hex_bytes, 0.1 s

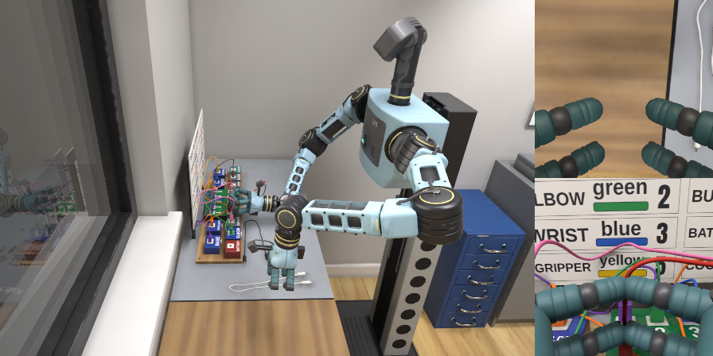R -121 754 1200, -99 -12 -5, -6 1 100, 0, tips 19 -4 109, 19 7 109, -19 6 108, -19 -6 107. L 51 719 747, -12 99 -1, -6 0 100, 27, tips 19 22 109, 19 -21 109, -19 -22 109, -19 21 109. Base. Camera 854, 2 48 88, 100 -4 0

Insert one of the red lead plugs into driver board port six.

7ED8017FB800800800FFF800800800800800800800800800800800800800800800800800800C26800800800800800800800800800800800800800800800
